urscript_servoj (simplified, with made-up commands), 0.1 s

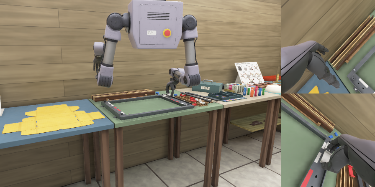R joints -9 7 107 17 -59 -15, 431 -277 60, 4 1 -100, 96 26 4, 40, tips 15 19 124, 23 74 125, 5 74 125, -12 43 56, -28 40 51. L joints 1 11 133 9 -96 8, 430 300 255, 0 0 -100, -100 0 0, 96, tips 15 12 123, 26 -105 124, 5 -106 125, -16 -106 122, -40 -102 103. Torso joints 731. Base. Camera -1239 349 462, 95 -21 -22, -21 -98 0
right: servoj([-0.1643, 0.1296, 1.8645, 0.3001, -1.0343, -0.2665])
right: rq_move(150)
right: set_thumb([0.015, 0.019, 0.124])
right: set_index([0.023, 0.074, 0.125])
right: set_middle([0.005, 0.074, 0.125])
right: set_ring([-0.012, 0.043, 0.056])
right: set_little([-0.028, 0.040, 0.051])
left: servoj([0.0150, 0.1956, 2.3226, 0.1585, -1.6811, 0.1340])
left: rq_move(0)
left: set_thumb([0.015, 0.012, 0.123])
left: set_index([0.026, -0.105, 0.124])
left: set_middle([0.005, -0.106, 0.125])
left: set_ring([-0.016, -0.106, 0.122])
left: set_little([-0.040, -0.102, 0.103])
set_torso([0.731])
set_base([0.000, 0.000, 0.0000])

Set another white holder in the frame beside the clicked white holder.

right: servoj([-0.1607, 0.1292, 1.8333, 0.3053, -1.0085, -0.2769])
right: rq_move(190)
right: set_thumb([0.021, 0.063, 0.107])
right: set_index([0.021, 0.051, 0.119])
right: set_middle([0.005, 0.051, 0.117])
set_base([0.000, 0.000, 0.0002])
